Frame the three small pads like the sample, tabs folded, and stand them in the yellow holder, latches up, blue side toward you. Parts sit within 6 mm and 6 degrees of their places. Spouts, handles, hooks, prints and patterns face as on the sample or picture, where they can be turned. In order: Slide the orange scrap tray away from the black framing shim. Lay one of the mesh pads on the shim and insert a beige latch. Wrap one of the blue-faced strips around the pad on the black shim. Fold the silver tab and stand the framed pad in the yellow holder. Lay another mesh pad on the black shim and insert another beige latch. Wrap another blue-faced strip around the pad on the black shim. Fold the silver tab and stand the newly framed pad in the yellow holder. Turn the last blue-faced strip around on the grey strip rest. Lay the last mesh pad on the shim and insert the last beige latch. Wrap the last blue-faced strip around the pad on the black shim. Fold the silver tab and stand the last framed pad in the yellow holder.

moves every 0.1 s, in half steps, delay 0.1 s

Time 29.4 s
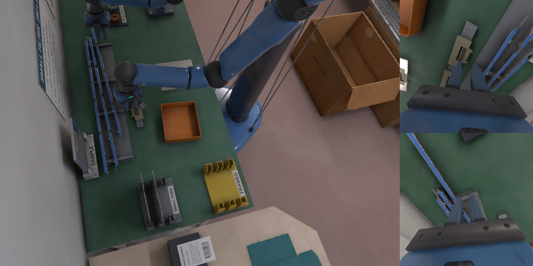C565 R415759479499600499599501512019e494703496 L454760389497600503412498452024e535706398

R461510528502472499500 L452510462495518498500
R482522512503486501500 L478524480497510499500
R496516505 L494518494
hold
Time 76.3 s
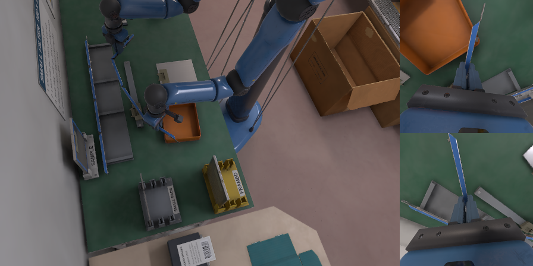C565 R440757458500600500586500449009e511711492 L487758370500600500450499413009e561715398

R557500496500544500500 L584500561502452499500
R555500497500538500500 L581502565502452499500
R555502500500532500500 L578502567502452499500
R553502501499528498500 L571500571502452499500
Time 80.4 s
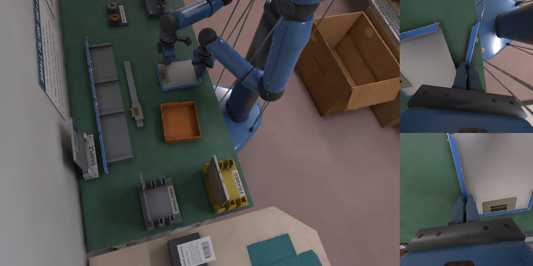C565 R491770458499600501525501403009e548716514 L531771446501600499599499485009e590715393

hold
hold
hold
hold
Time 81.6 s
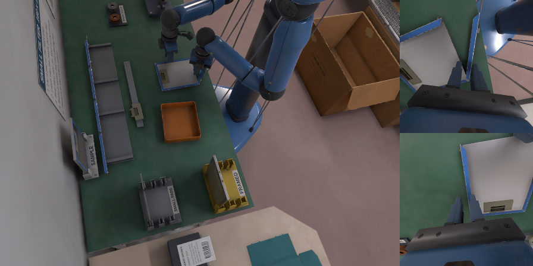C565 R494766462499600500536500407019e552715516 L527767441500600500596500474024e591715394

R545498544501442502540 L445498450500552500500
R555500534501440502540 L441500459500556500500
R565502524504442503537 L439502467498558501500
R573506513502442504500 L439502472498556501500
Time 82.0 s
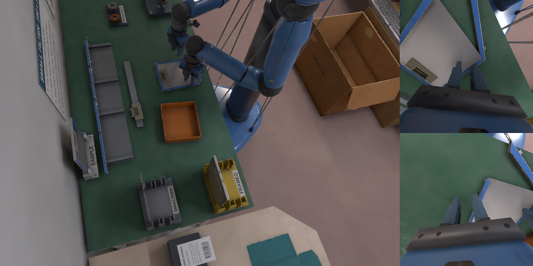C565 R504766471498600501571502430038e561711527 L516767431501600501580500439024e589716400

R581508506501440502500 L439502476498556501500
R582506503501444502500 L440502478500556500500
R576506502500448500500 L446500480500552500500
R560506501500458500500 L456502483498542501500
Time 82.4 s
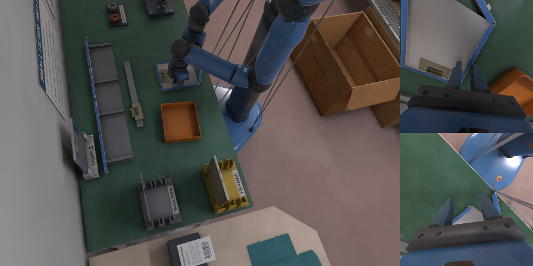C565 R521767473495600501595505468060e559706544 L502767425501600500547500412024e579716404

R544508501500468500500 L468506488499530503500
R527516499500482500500 L483512493501516502500
R512522498 L494520497500506500476
R504514498
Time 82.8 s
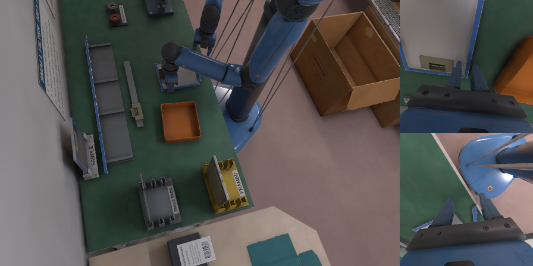C565 R531769473494600500600506493060e548703552 L495769422500600500525500403024e573716405

L500504500
hold
hold
hold
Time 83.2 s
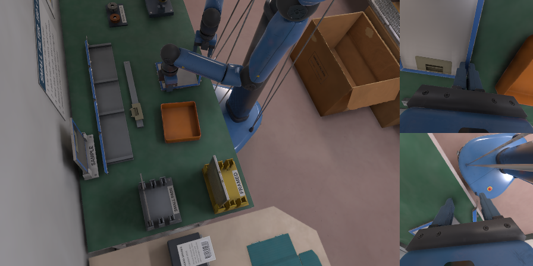C565 R531771473494600500600506493060e548704551 L495770422500600500524500403009e573716405

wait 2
R489498501501492502500 L501502502497500499500
R478496501501484506500 L500502504
R467496502500476512500 L500502504495500498500
R456494503500470516500 L500502504495500498500
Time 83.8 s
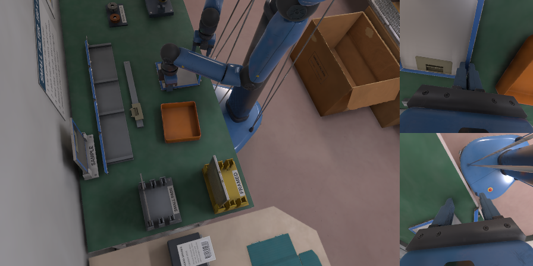C565 R529771473492600500600508498060e549704551 L495770422500600499524499403009e572716406

R454494503499468514500 L500502504495500498500
R455496497500468512500 L500502504495500498500
R458498491499466507500
R461498487499464503500
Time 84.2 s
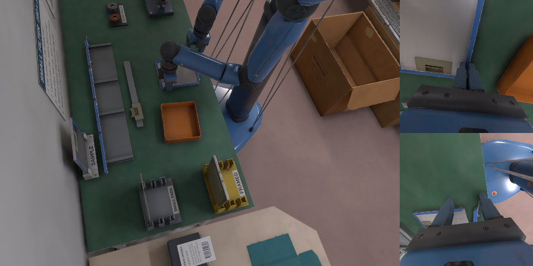C565 R519770473483598496596518522060e556703550 L494770423501600496524496403009e571716406

R466498489500468500500
R472500490500470500500
R480500488500466500500
R487500484500458500500
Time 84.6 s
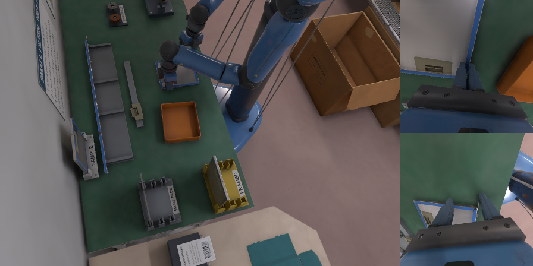C565 R512770471484598492587518545060e564705543 L494770423501600496524496403009e571716406

R489500481498450501500
R492498477496444502500
R494498472496442502500
R496498468496442502500
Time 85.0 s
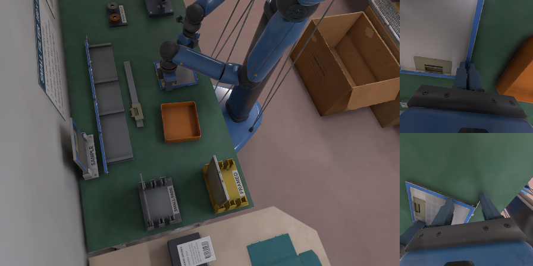C565 R511770468489599487565517574062e566706539 L494770423501600495526495404009e571716406

R498498467495440503500 L505502509
R502498467493440504500 L507502512
R505498468493442504500 L508502514
R510498467494442501500 L509502516
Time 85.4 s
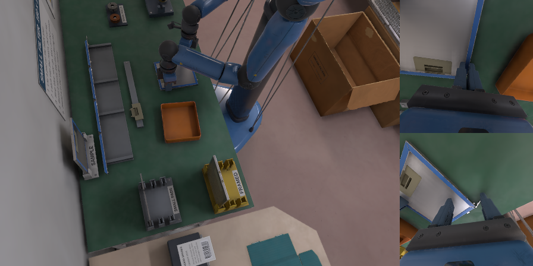C565 R512770464496599485527516595062e564708535 L494770423501600494525494403009e570716406

R512498468494446501500 L507502517
R512498468492452502500 L505502518
R510498472494464501500 L505502518
R509498475493476499500 L505502518
